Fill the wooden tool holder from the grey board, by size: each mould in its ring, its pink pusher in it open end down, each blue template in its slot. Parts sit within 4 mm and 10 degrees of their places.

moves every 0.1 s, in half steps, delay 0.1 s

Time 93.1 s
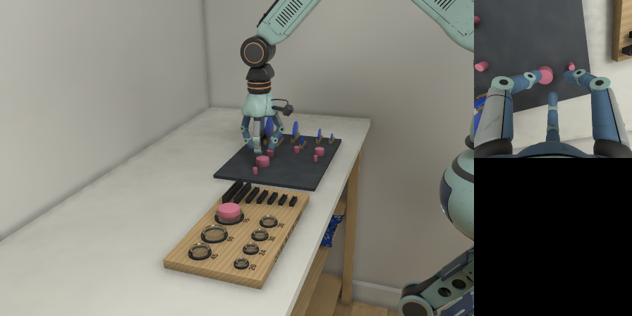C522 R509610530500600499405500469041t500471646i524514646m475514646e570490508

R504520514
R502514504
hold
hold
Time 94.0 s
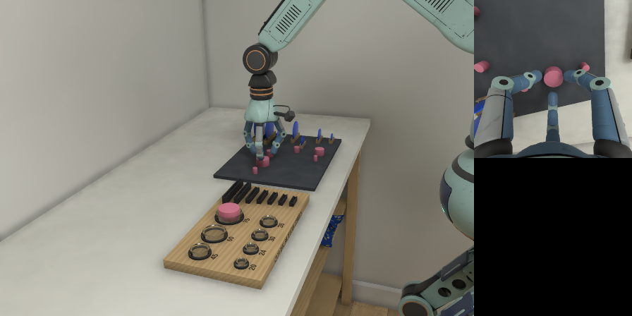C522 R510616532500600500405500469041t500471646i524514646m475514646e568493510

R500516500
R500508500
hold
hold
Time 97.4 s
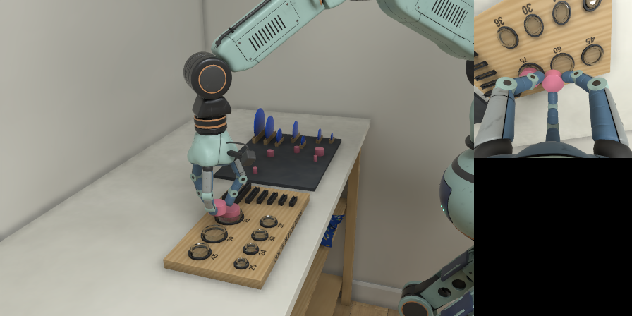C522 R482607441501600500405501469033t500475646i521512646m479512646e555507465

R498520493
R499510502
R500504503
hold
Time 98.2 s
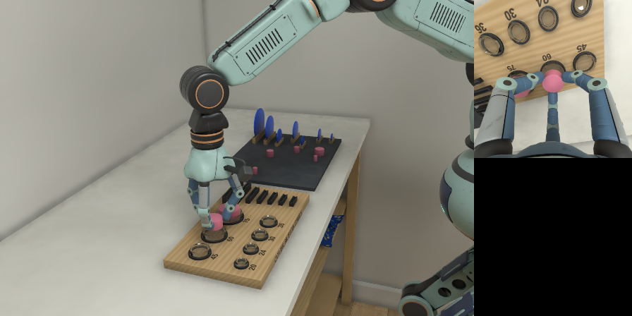C522 R481612439500600500405500469033t500475646i521512646m479512646e554509465

R500520500
R500514500
R500508500t500502499i498499499m502498499
R500504500t500501500i499500500m501499500
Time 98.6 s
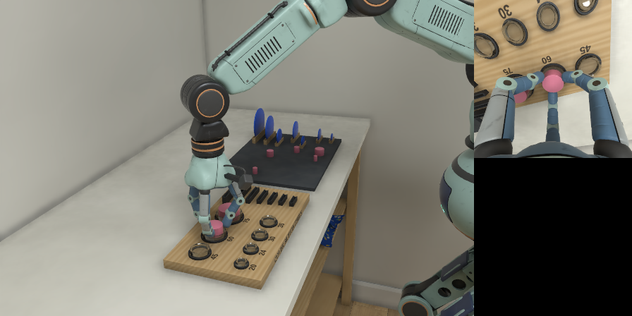C522 R481615439500600500405500469033t500475646i521512646m479512646e553511464

Rt500499500i501501500m499501500
Rt500498500i502501500m498501500
hold
hold
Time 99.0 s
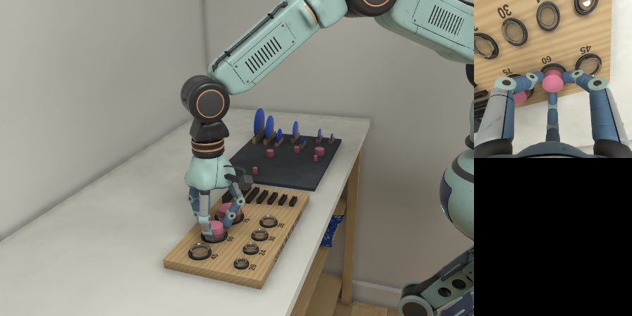C522 R481615439500600500405500469036t500474646i522513645m477512647e553511464

R500500500i502501501
R500490500
R503478503t500503500i499499501m502499500
R515474523t500503499i497498499m505498498
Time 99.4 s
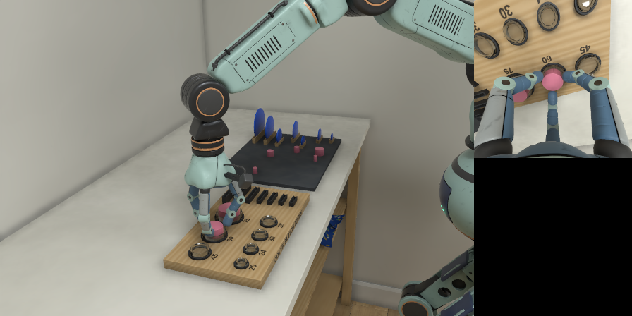C522 R482613440500600500405500469036t500474646i523513646m477512647e554509465

R528478544t500503499i496498499
R542484565t500501500i499499500m502500500
R552490578t500502500i497499500m502499500
R558496586t500498501i502501501m498501501
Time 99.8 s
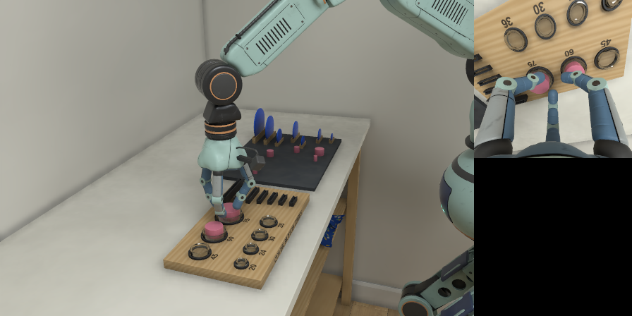C522 R490609453500600500405500469030t500477646i520511646m481511646e559498472

R557498587t500502499i497498499m503498499
R554498585t500499501i501501501m498501501
R556500586
R555500583t500499501
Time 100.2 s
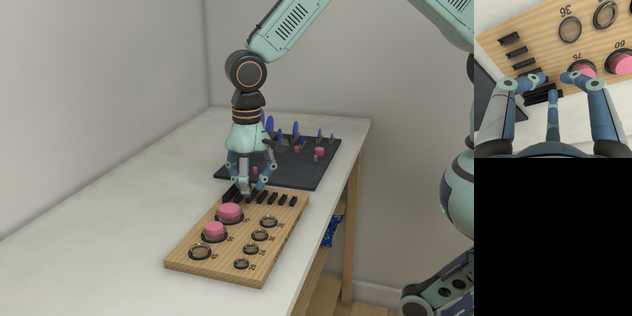C522 R503609472500600499405500469030t500476647i520512646m481511646e567488482

R555498583
R557498585
R555500583
R557500585
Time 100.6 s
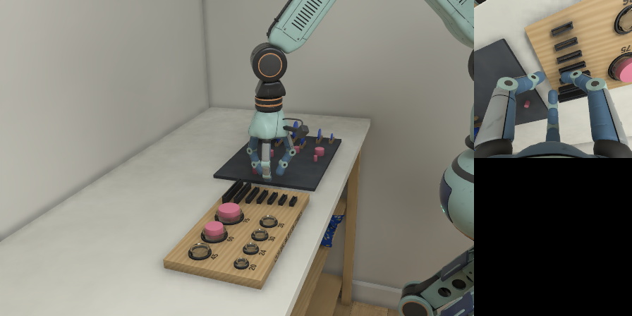C522 R515609491500600499405499469031t500476647i520512647m480512646e573482491

R556500586
R556498586
R555498583
R555500583
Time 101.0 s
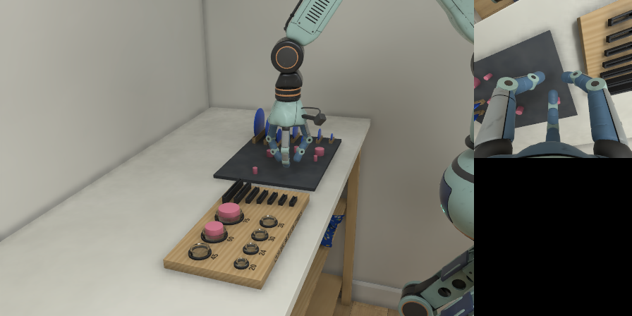C522 R527609510500600499405499469031t500476647i520512647m480512646e580478499

R557500585
R557500587
R555500583
R555502583
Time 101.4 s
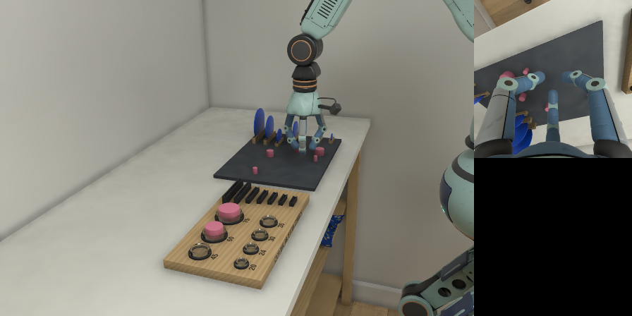C522 R540609529500600499405499469031t500476647i520512647m480512646e586476507

R552502581
R549506573
R539510559
R524518536
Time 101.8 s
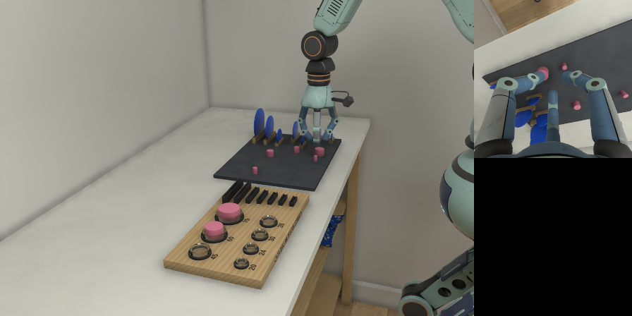C522 R550610545500600499405499469031t500476647i520512647m480512646e589477514

R508520515
R502514504
hold
hold
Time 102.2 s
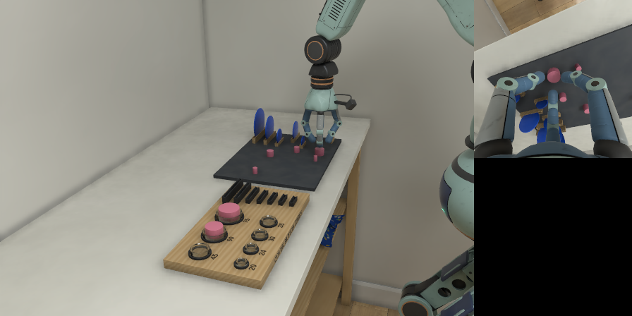C522 R551613547500600500405500469031t500476647i520512647m480512646e588478516

hold
R498510499
R498522499
R498526499
R500524500
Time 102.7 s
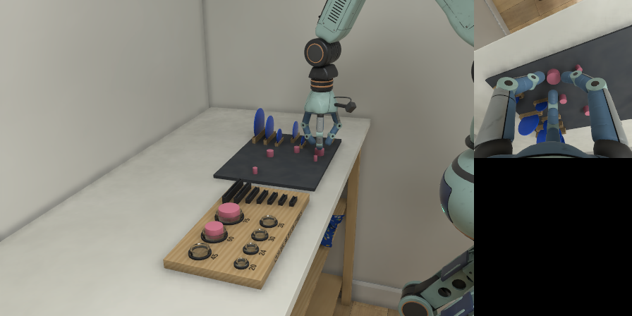C522 R551616547500600500405500470031t500476647i520512647m480512646e586480517

R500516500
R500508500
R500504500
hold
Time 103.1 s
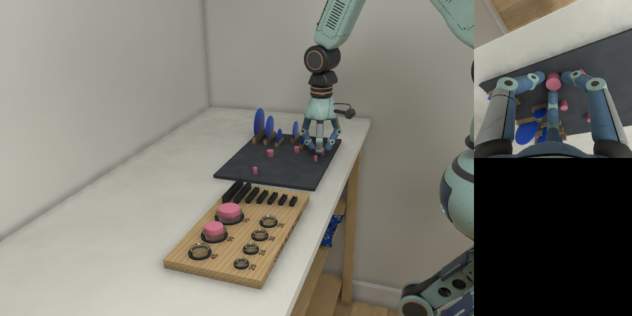C522 R551619547500600500405500469031t500476647i520512647m480512646e584482518

hold
Rt500506500i495497500m504498500
hold
Rt500506500i495497500m504498500
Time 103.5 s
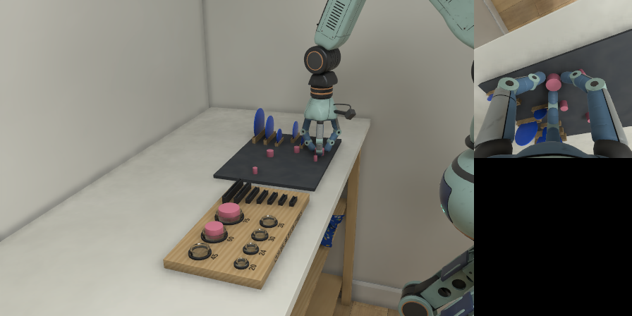C522 R551620547500600500405500469025t500480647i517510647m482511647e584482518

Rt500506500i495497500m504497500
Rt500503499i496497498m504498499
Rt500503498i495497497m505497498
R499498502m505497497
R500488500
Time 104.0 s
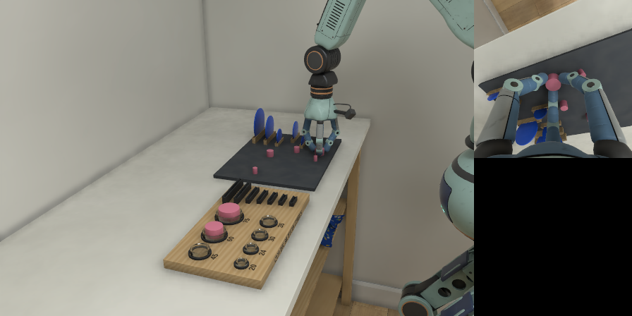C522 R551619547500600500405500469022t500482647i516510647m483510647e585482518

R498478496m504498498
R487470478
R472468458
R459476434
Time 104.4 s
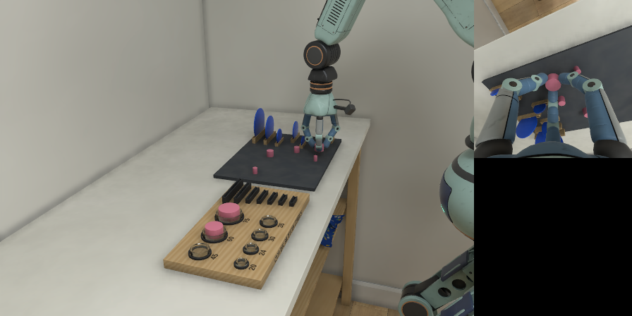C522 R549614544500600500405500470022t500482647i516510647m483510647e587478514

R448488416
R444492411
R444494411
R444496411
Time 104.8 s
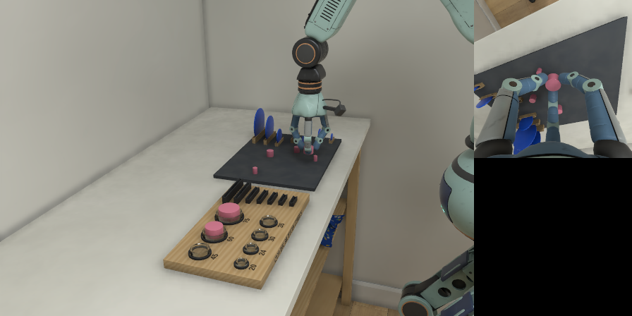C522 R538611525500600501405500470022t500482647i516510647m483510647e583477504

R444496411
R443496410
R443496410
R444496411
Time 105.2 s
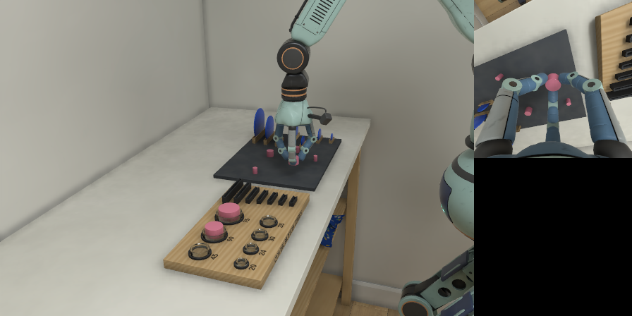C522 R525610505500600501405500470022t500482647i516510647m483510647e577480496

R444494411
R444494411
R443496410
R443496410
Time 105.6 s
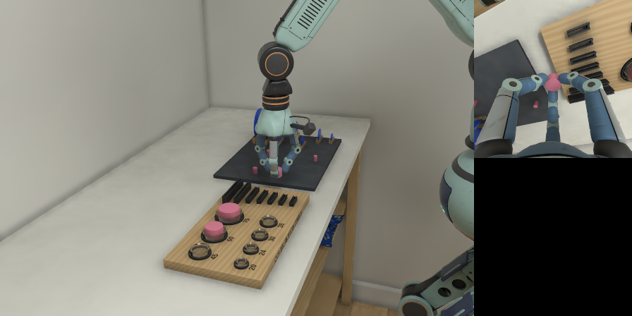C522 R513609485500600500405501470022t500482647i516510647m483510647e571484487

R444496411
R444496411
R443496410
R444496411
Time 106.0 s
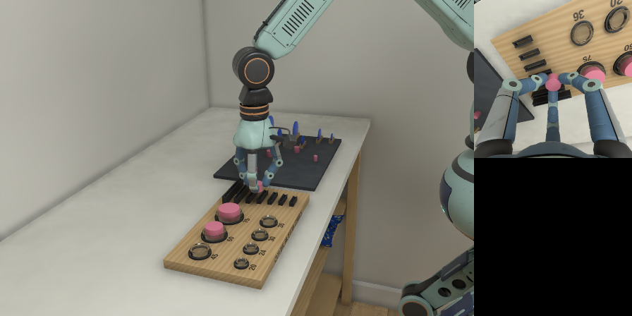C522 R501608465501600500405501469022t500482647i516510647m483510647e565491478

R445494410
R444494411
R443496410
R443498410
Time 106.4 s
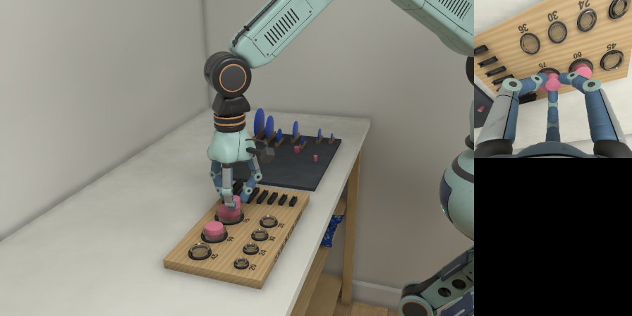C522 R488607445501600500405501469022t500482647i516510647m483510647e558501467

R444498411
R452506423
R464514441
R477522465
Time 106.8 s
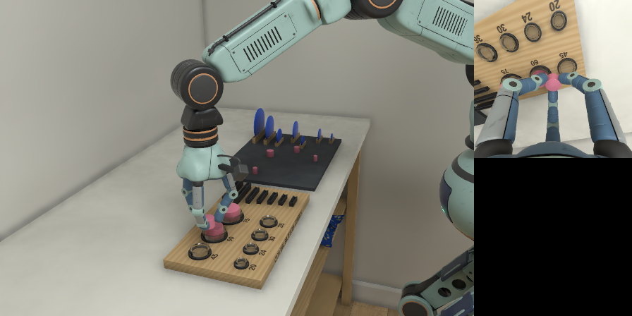C522 R478607427501600500405501469022t500482647i516510647m483510647e552517457

R491524489
R497516497
hold
R500502500
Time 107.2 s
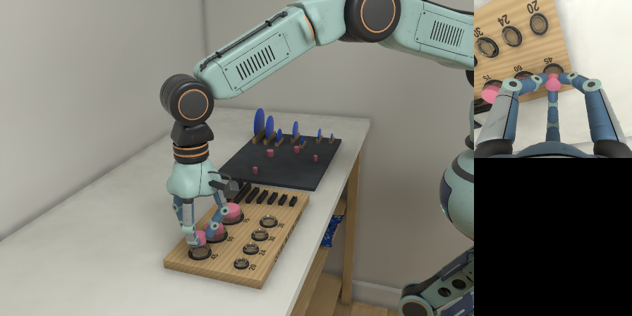C522 R475611424501600500405500469022t500482647i516510647m483510647e551521456

hold
hold
hold
R500506500
R500512500
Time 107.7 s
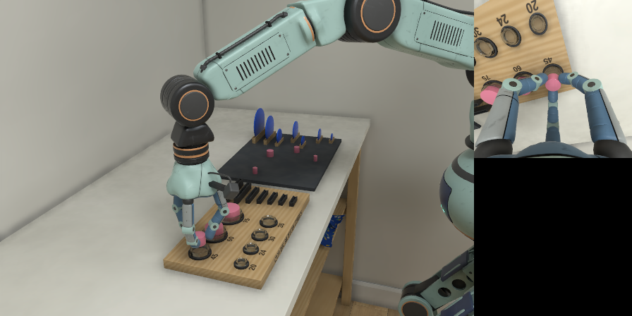C522 R475611424500600500405500469022t500482647i516510647m483510647e551521456

R502516501
R502516501
R500512500
R498506499t500503499i497498499m503498499
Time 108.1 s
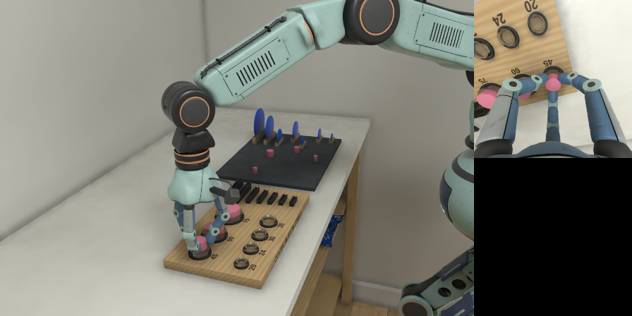C522 R476615424500600500405500469022t500482647i516510647m483510647e551522456

R500502500t500501500i499499500m501499500
R500502500t500499500i501501500m499501500
Rt500497500i503502500m497502500
hold
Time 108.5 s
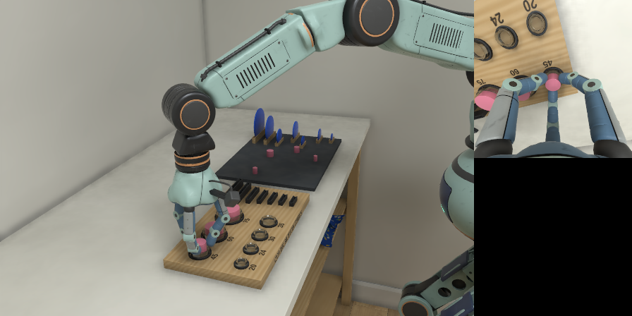C522 R476615424500600500405500469024t500480647i517510647m482510647e551523456

Rt500498500
Ri502501500m500500499
Rm501500500
R500498500
R500488500
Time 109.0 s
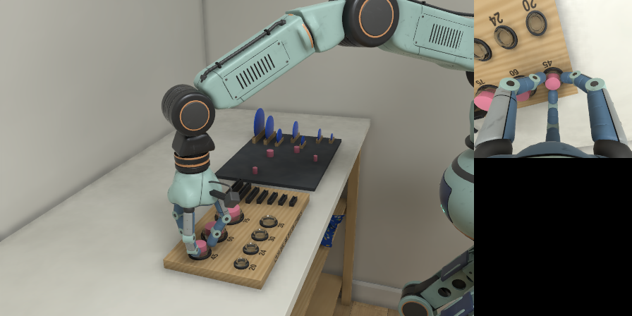C522 R476615424500600500405500469029t500478647i519512647m480511647e551523456

R502478504t500502500i499499500m501499500
R509476526t500501500
R517478551m501499500
R525484576i499499500
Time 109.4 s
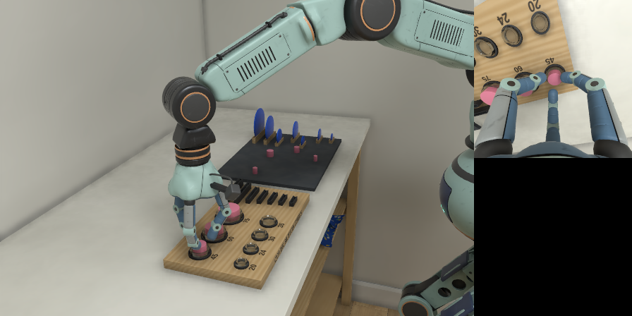C522 R477611428500600500405500469027t500479647i519511647m481511647e552515460

R530492591
R532496598
R532496598
R534498599
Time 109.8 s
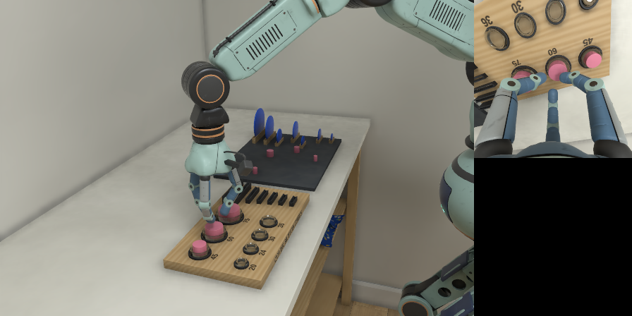C522 R483609448500600499405500469026t500479647i518510647m482510647e557503471

R534500596
R532500598
R532500598
R534500599
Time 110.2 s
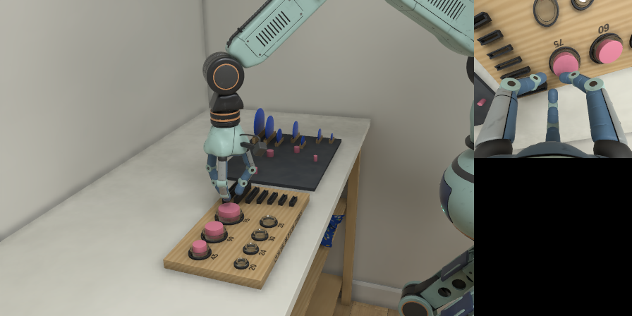C522 R490609470500600499405500469026t500479647i518510647m482510647e561495482

R534500596
R532498595
R532500598
R531500600
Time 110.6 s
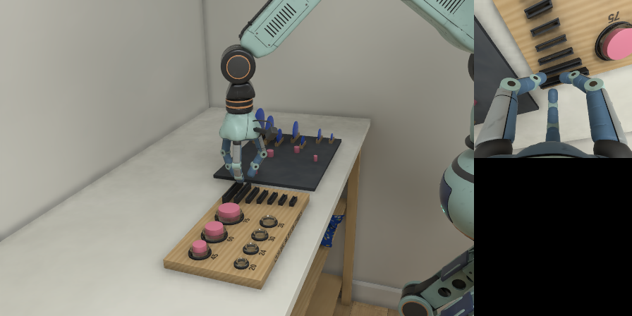C522 R498609492500600499405500469026t500479647i518510647m482510647e565491492

R531500597
R534498596
R534498599
R534500599
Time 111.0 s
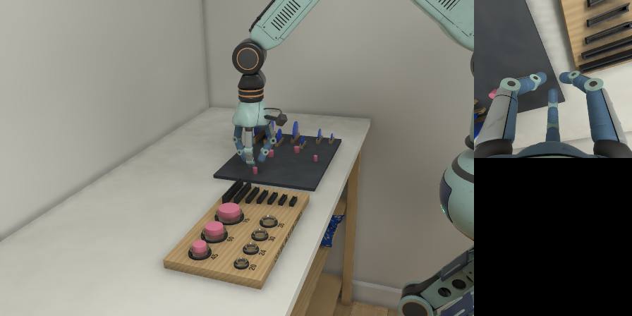C522 R505609513500600499405500469026t500479647i518510647m482510647e569489502

R534502599
R532502598
R532504595
R527506583
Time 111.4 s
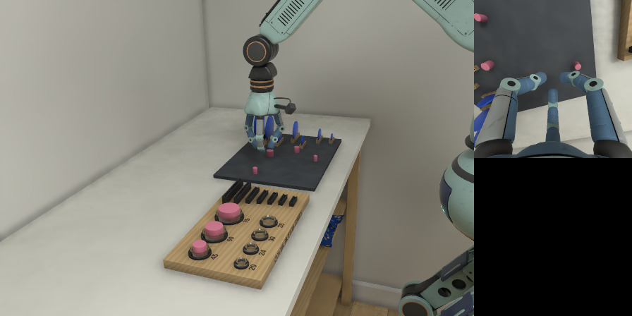C522 R512609535500600499405500469026t500479647i518510647m482510647e572489511

R523510569
R513516540
R506520515
R500514503
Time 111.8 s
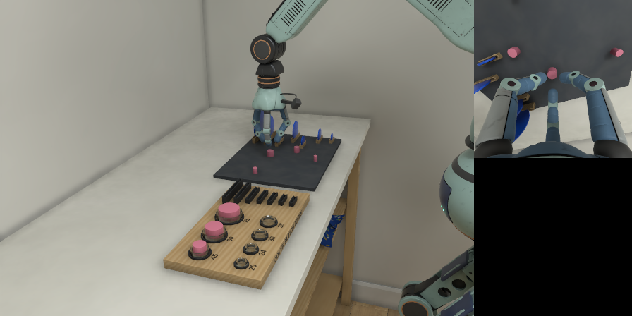C522 R516612547500600499405500469026t500479647i518510647m482510647e572492517

R500506500
hold
hold
hold
R500510497
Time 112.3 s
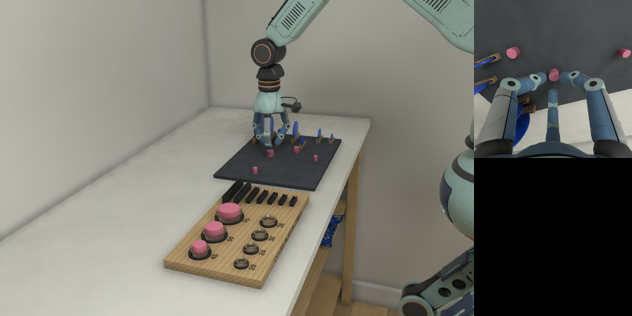C522 R516614548500600500405500469026t500479647i518510647m482510647e572492517

R500520497
R500524497
R500522500
R500516500
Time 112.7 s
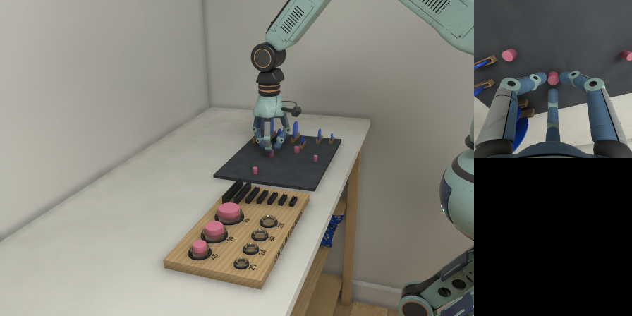C522 R516618547500600500405500469026t500479647i518510647m482510647e570495518

R500508500
R500504500
hold
Rt500506500i496498500m505497500
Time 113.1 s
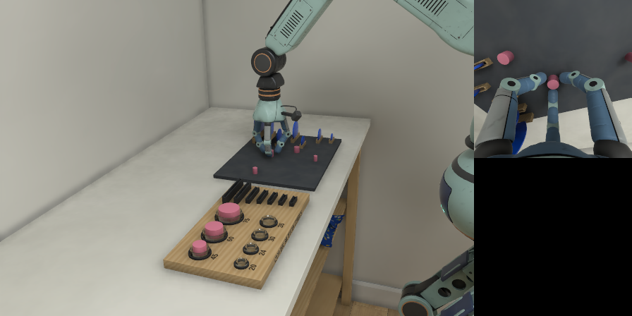C522 R516620547500600500405500469026t500479647i518510647m482510647e570495518

hold
Rt500506500i495498500m505497500
Rt500506500i495497500m505497500
Rt500503498i497498498m504498498
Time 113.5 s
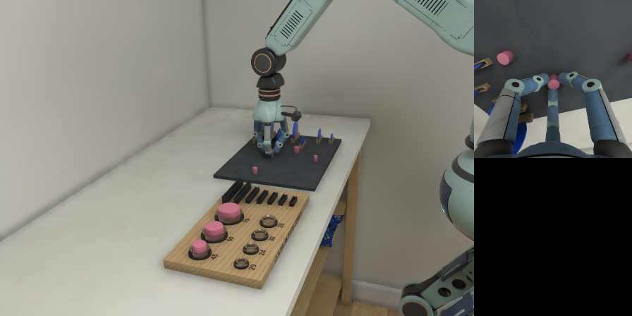C522 R516620547500600500405500469017t500485648i515509647m485508648e570495518

Rt500504497i496497497m505497497
R500498500
R500488500
R500478494
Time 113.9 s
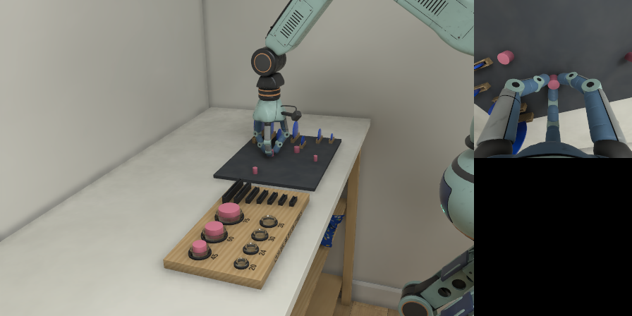C522 R516618547500600500405500469016t500485646i515508646m486508647e570495518

R499476470
R497478442
R493482418
R490486403
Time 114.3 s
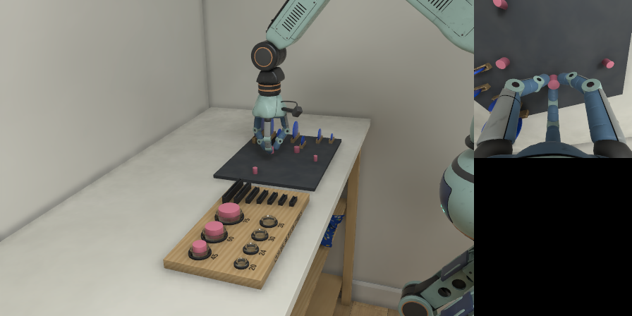C522 R515614536500600500405500469016t500485646i515508646m486508647e572490511

R491490396
R491492393
R491492396
R492492394
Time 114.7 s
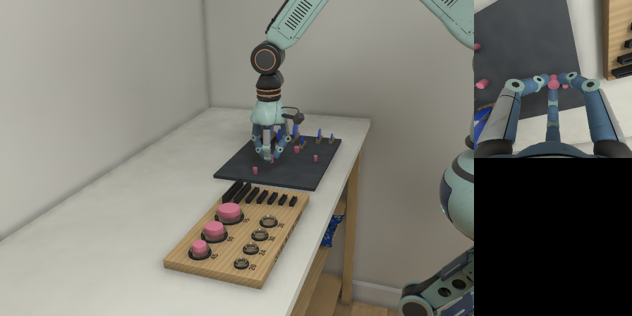C522 R513612512500600500405500469016t500485646i515508646m486508647e572486500

R491492396
R490492394
R490492397
R493492397
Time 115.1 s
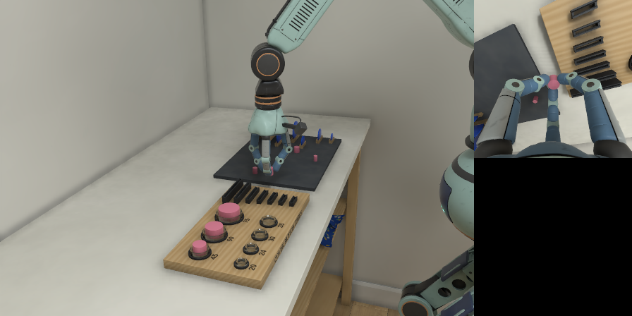C522 R512610489500600500405500469016t500485646i515508646m486508647e571484490

R493492397
R491494396
R491496399
R491496399
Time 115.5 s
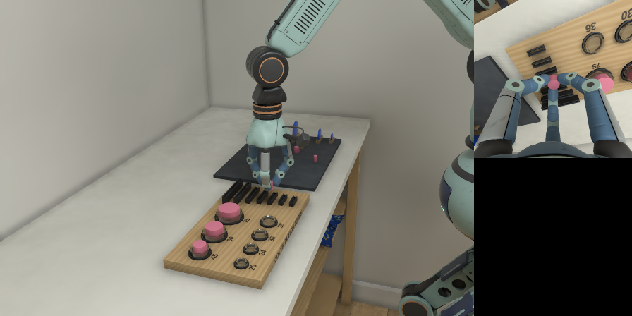C522 R510608466500600500405500469016t500485646i515508646m486508647e570485479

R492500410
R494506424
R498514456
R499518483
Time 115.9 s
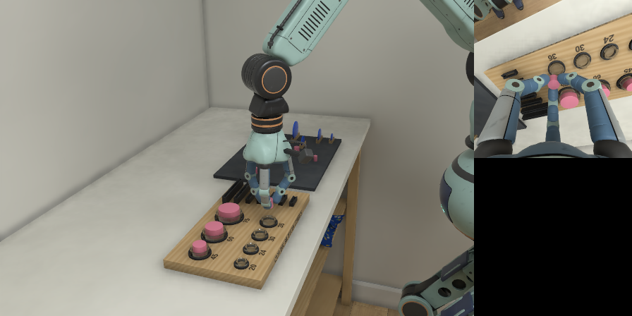C522 R509609450500600500405500469016t500485646i515508646m486508647e568487472

R500514494
R498506499
Rt500503499i495498498
hold
